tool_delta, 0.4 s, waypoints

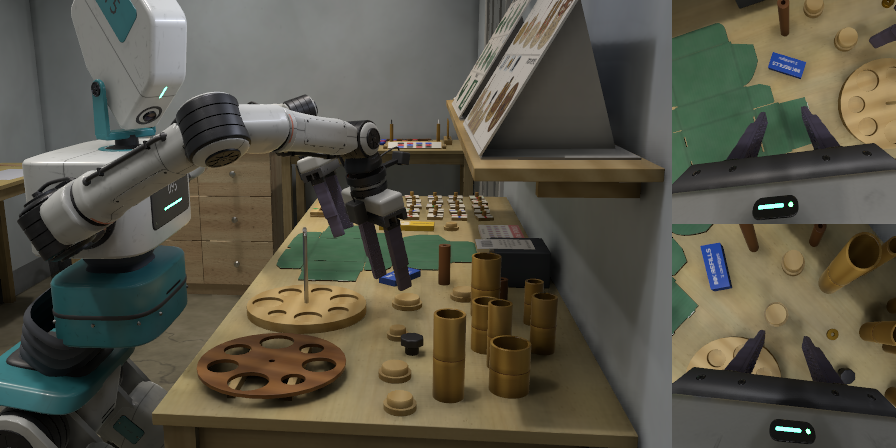R 92 385 1222, 23 96 13, 49 0 -87, 69. L 8 355 1484, 33 94 -9, -27 0 -96, 64. Base. Camera 458, 0 23 97, 100 2 0

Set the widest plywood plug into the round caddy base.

R539478529503500491500 L500500500500500500500
